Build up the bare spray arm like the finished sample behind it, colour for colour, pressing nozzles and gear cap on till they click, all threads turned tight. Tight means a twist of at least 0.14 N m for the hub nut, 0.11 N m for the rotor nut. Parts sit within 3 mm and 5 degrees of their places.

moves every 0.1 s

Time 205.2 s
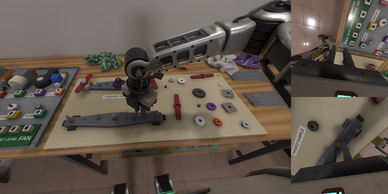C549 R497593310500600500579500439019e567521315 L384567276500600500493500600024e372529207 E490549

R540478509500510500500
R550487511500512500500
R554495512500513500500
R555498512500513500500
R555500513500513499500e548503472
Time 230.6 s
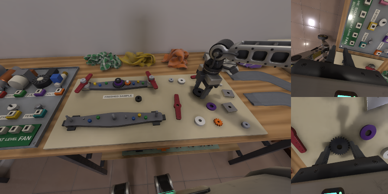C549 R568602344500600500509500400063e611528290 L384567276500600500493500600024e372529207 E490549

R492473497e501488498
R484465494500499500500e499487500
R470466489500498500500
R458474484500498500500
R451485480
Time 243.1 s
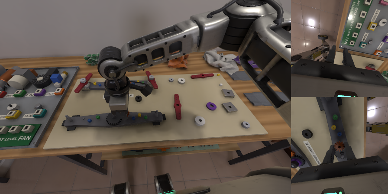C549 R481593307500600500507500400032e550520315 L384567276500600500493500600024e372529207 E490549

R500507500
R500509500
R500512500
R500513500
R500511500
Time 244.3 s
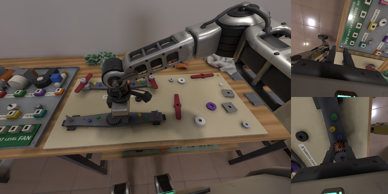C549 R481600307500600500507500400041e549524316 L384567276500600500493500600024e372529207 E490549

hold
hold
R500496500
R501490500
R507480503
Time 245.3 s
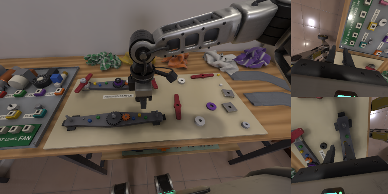C549 R501586316499600500507500400030e569516313 L384567276500600500493500600024e372529207 E490549

R553499522
R553500522
R553500523
R553500523500499499500e539502479
R553501523e535502478
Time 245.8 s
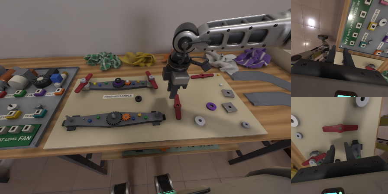C549 R529586328500600500508500400030e594518304 L384567276500600500493500600024e372529207 E490549

R552500523e533504477
R553500522e529504477
R553500523
R553500523
R553500523
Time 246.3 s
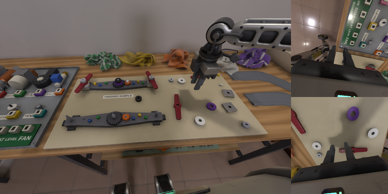C549 R558586340500600500508500400030e609521292 L384567276500600500493500600024e372529207 E490549

R553500522
R552500522
R552500522500499500500
R553500523
R552502523e501499498
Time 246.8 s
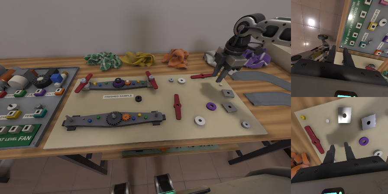C549 R586586352499600499508500400030e614524286 L384567276500600500493500600024e372529207 E490549

R549505521
R540510518
R529517512
R516519507
R506515503
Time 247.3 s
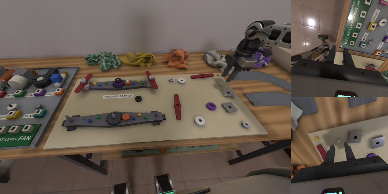C549 R602593358499600500508500400030e613525288 L384567276500600500493500600024e372529207 E490549

R501509501
R500504500
hold
hold
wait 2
R499505500
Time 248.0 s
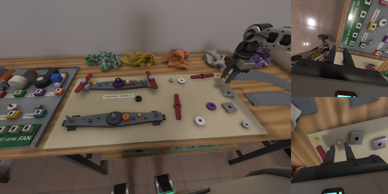C549 R602595359500600500508500400030e613526288 L384567276500600500493500600024e372529207 E490549

R499511501
R499518501
R499520500
R500516500
R500510500
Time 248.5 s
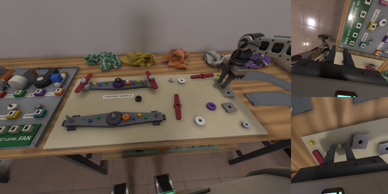C549 R602603359500600500508500400030e611529290 L384567276500600500493500600024e372529207 E490549

R500505500
hold
R500500500
R500500500500500499470
hold
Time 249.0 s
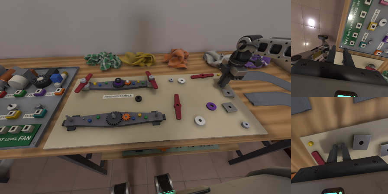C549 R602604359500600500508500400012e611529290 L384567276500600500493500600024e372529207 E490549

hold
hold
R500498500
R499493500
R497487499
R487479495
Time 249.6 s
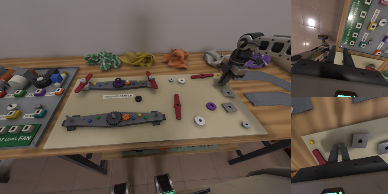C549 R601601359500600500509500400012e612528290 L384567276500600500493500600024e372529207 E490549

R476474490
R463478484
R455487480
R450494478e500493499
R449498478e497493503
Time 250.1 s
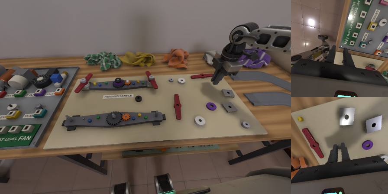C549 R581592350501600500508500400012e614524287 L384567276500600500493500600024e372529207 E490549

R449500478
R449500478
R449500478500501501500
R449500478
R449500479e482496518
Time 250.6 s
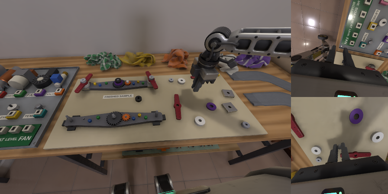C549 R554592338501600501508500400012e608523293 L384567276500600500493500600024e372529207 E490549

R449500479e478493520
R449500478e473494522
R449500478e471496522
R449500478e468498522
R450500478e464497521
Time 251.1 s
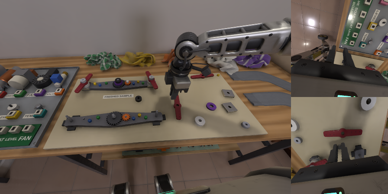C549 R527592327501600500508500400012e593520305 L384567276500600500493500600024e372529207 E490549

R449500478e461497520
R449500478e458497518
R449500478
R450500479
R452500479499501501500
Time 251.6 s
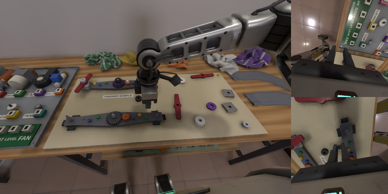C549 R500592315501600500508500400012e570519314 L384567276500600500493500600024e372529207 E490549

R456500481
R463500484
R471500488
R480500492
R488500495
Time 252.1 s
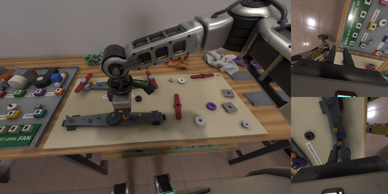C549 R482592307500600500507500400012e552520316 L384567276500600500493500600024e372529207 E490549

R495500498
hold
hold
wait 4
R500501500
R500504500
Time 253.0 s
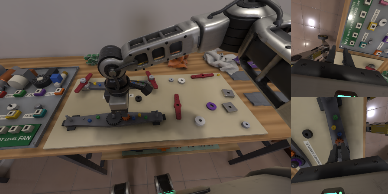C549 R481592307500600500507500400012e551521316 L384567276500600500493500600024e372529207 E490549

R500506500
R500508500
R500508500
R500507500
R500506500
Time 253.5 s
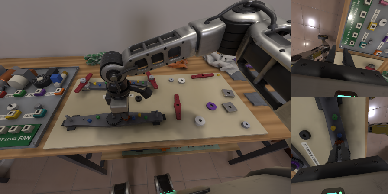C549 R481596307500600500507500400012e550523316 L384567276500600500493500600024e372529207 E490549

R500505500501496500500
R500504500500478500500
R500501500500465500500e499499500
R500500500500492500500
R499500500500527500500
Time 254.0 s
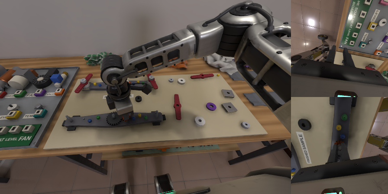C549 R481598307500600500532500405012e550523316 L384568276500600500493500600024e372529207 E490549

R499500500500528500500
R500500500500512500500
hold
hold
R500503500
R500506500
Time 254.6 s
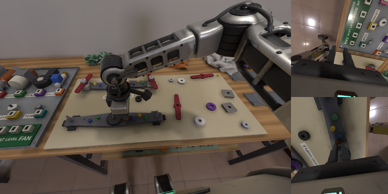C549 R481598307500600500507500400012e550523316 L384568276500600500493500600024e372529207 E490549

R500509500
R500511500
R500512500
R500513500
hold
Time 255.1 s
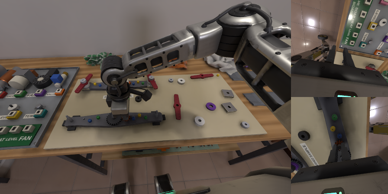C549 R481598307500600500507500400012e549524316 L383568276500600500493500600024e372529207 E490549

R500511500
R500507500
R500502500
R500499500
R500497500
hold
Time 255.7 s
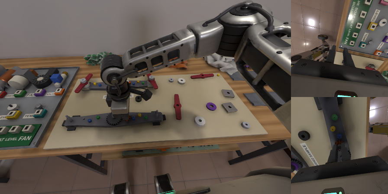C549 R481597307500600500507500400012e550523316 L384567276500600500493500600024e372529207 E490549

hold
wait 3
R500501500
R500502500500500500512
hold
hold
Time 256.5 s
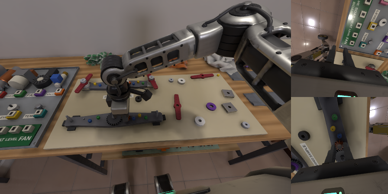C549 R481598307500600500507500400024e550524316 L384568276500600500493500600024e372529207 E490549

hold
R500499500
R500494500
R504487501
R516479503
R530475505500500500534
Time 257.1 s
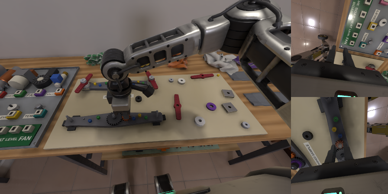C549 R484593307500600500507500400024e553521316 L384568276500600500493500600024e372529207 E490549

R543480507
R551488509e552491492
R556495510e556494487
R557498510e555499483
R557500510500499499500e554503479
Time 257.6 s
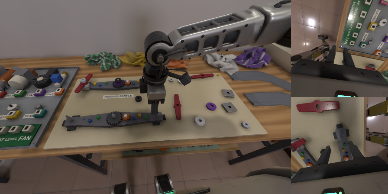C549 R510586312500600500507500400058e581517310 L384567276500600500493500600024e372529207 E490549

R556500510e551503475
R556501510e550505470
R556500510e548506466
R557500510e544508463
R557500510e538509462
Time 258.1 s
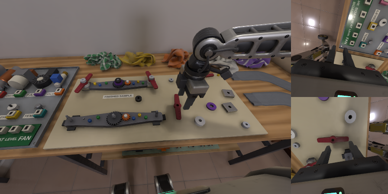C549 R540586317500600500508500400058e607519293 L384567276500600500493500600024e372529207 E490549

R556500510500499500500e533509461
R556501510
R554503509
R549507508
R537514507
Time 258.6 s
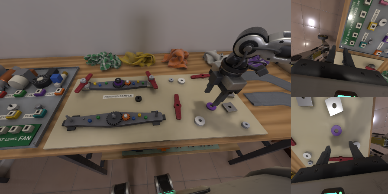C549 R569587322499600500509500400058e622525273 L384567276500600500493500600024e372529207 E490549

R524519505
R512518502
R504512501
R500506500
hold
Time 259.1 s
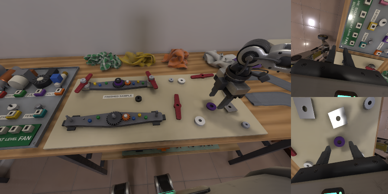C549 R576595323500600500509500400058e623528270 L384567276500600500493500600024e372529207 E490549

hold
hold
hold
R499505500
R499512500
R499518501
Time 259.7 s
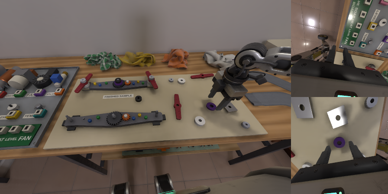C549 R575598323500600500509500400058e623528271 L384567276500600500493500600024e372529207 E490549

R500520500
R500516500
R500510500
R500505500
hold
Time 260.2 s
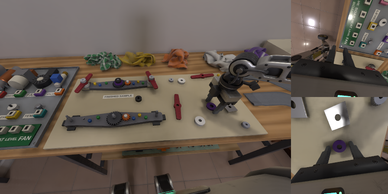C549 R575604323500600500509500400058e622529273 L384567276500600500493500600024e372529207 E490549

hold
R500500500500500500460
R500500500500500500460
R500500500500500500460
R500500500500500500490
R500499500500500500490
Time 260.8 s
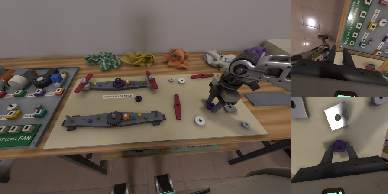C549 R575604323500600500509500400040e622529273 L384567276500600500493500600024e372529207 E490549

R499493500500500500490
R498485500
R491473499
R482464497
R467465495e490486517
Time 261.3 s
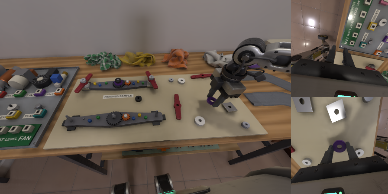C549 R570592323500600501508501400040e622527273 L384567276500600500493500600024e372529207 E490549

R455474493
R448485491
R445494490
R443499490
R442500491
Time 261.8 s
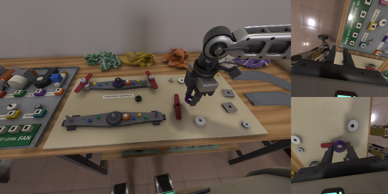C549 R541586318500600500509500400040e610520291 L384567276500600500493500600024e372529207 E490549

R443500491500501500500
R443500491e454490535
R443500491e451491531
R443500491500500501500e447495527
R443500490e446498522
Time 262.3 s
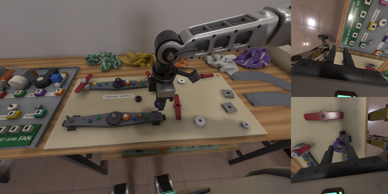C549 R511586313501600500508500400040e584517309 L384568276500600500493500600024e372529207 E490549

R443500490e445497517
R443500490
R444500491
R446501491500501500500
R449501492
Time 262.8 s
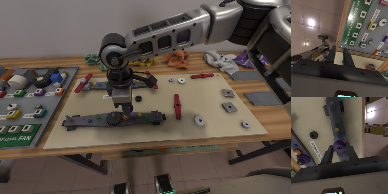C549 R481586308501600500507500400040e554516315 L384567276500600500493500600024e372529207 E490549

R458504493
R468506495
R481508498
R491508499500500501500
hold
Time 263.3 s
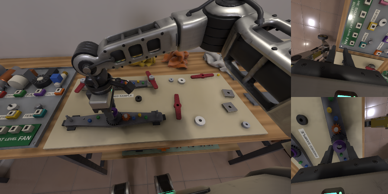C549 R469590306500600500507500400040e539520314 L384567276500600500493500600024e372529207 E490549

R500502500
hold
hold
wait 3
R500502500
R500504501
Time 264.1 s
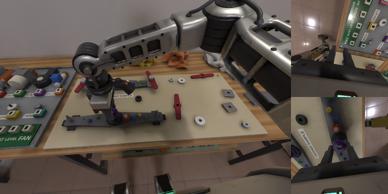C549 R469590306500600500507500400040e539520314 L384567276500600500493500600024e372529207 E490549

R500505500
R500506500
R500509500
R500512500
R500512500
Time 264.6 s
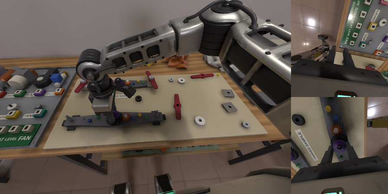C549 R469594306500600500507500400040e539522314 L384567276500600500493500600024e372529207 E490549

R500510500
R500507500
R500504500
R500502500
hold
hold
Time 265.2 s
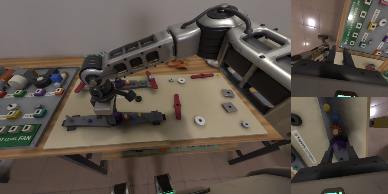C549 R469598306500600500507500400040e538524314 L384567276500600500493500600024e372529207 E490549

R500501500500500500512
hold
hold
hold
R501496500
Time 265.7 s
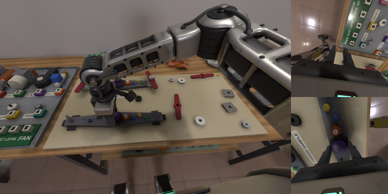C549 R469598306500600500507500400052e538524314 L384567276500600500493500600024e372529207 E490549

R504491501
R514488502
R530488504500499500500
R544490506500499500510
R553494506500498500500
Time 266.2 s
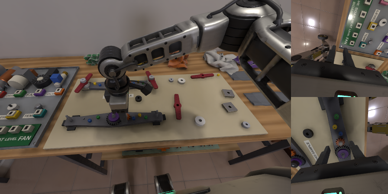C549 R483592308500600500508500400062e550520315 L384567276500600500493500600024e372529207 E490549

R556498506e554492497
R557500507500498499500e555494493
R556500507e555498489
R557500507499499500500e557499483
R556500507499498500500
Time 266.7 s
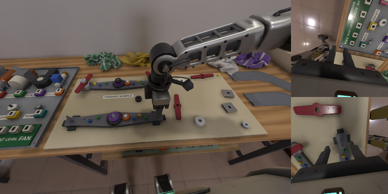C549 R514592312499600500511500401062e581518311 L384567276500600500493500600024e372529207 E490549

R556500506
R556500507500498499500
R557500507
R557500507500499499500
R557500507500499499500e540505459
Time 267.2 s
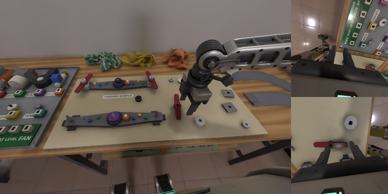C549 R544592315500600500513500401062e608521293 L384567276500600500493500600024e372529207 E490549

R556500507500498499500
R556500507500498500500
R557501507
R557500507500499499500
R555500507500498499500
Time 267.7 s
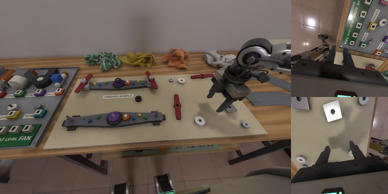C549 R574592319500600500516500401062e623527270 L384567276500600500493500600024e372529207 E490549

R552500507
R546502505500498499500
R538504504
R527505504
R515506503
